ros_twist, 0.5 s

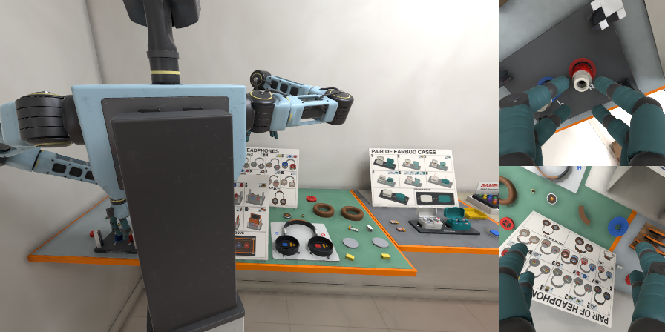R 332 -361 379, 0 0 -100, 0 100 0, 112, tips 19 -66 131, 19 66 131, -19 66 131, -19 -66 131. L 318 189 58, 2 1 -100, -81 -59 -2, 26, tips 19 21 131, 19 -21 131, -19 -20 131, -19 20 131. Base. Camera -522 27 590, 87 -35 -35, -37 -93 0

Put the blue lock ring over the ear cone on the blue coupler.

right_twist: {linear: {x: 0.000, y: 0.000, z: 0.000}, angular: {x: 0.00, y: 0.00, z: 0.00}}
right_gripper: {position: 0.112}
right_thumb: {thumb_x: 0.000, thumb_y: 0.000, thumb_z: 0.000}
right_index: {index_x: 0.000, index_y: 0.000, index_z: 0.000}
right_middle: {middle_x: 0.000, middle_y: 0.000, middle_z: 0.000}
right_ring: {ring_x: 0.000, ring_y: 0.000, ring_z: 0.000}
left_twist: {linear: {x: 0.021, y: -0.017, z: 0.087}, angular: {x: 0.00, y: 0.00, z: 0.07}}
left_gripper: {position: 0.026}
left_thumb: {thumb_x: 0.000, thumb_y: 0.000, thumb_z: 0.000}
left_index: {index_x: 0.000, index_y: 0.000, index_z: 0.000}
left_middle: {middle_x: 0.000, middle_y: 0.000, middle_z: 0.000}
left_ring: {ring_x: 0.000, ring_y: 0.000, ring_z: 0.000}
cmd_vel: {linear: {x: 0.000, y: 0.000}, angular: {z: 0.000}}
